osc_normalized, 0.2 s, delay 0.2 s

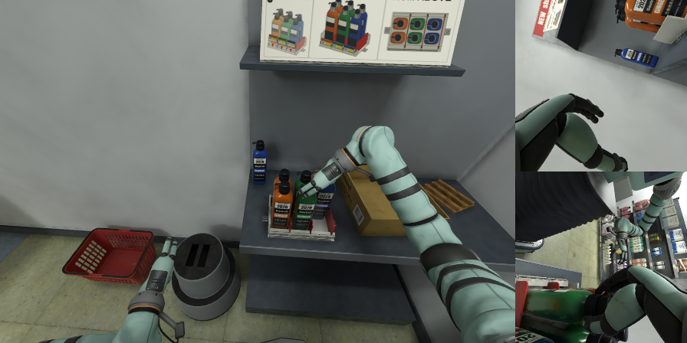R 470 -249 1014, 41 19 -89, -43 90 0, 34, tips 13 16 104, 18 62 105, 3 63 105. L 393 160 917, 74 15 -66, -66 36 -66, 65, tips 12 0 104, 18 -78 105, 3 -78 105. Base. Head -11 38. Camera 114 -17 1437, 73 -15 -67, -19 -98 1

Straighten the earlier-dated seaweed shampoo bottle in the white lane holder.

[-0.001, 0.003, 0.005, 0.000, 0.000, 0.000, 0.71, 0.006, 0.079, -0.017, 0.000, -0.041, -0.011, 0.000, -0.016, -0.009, 0.000, 0.000, 0.000, 0.000, 0.000, 0.000, -0.62, 0.000, 0.000, 0.000, 0.000, 0.000, 0.000, 0.000, 0.000, 0.000, 0.000, 0.000, 0.000, 0.000, 0.000]
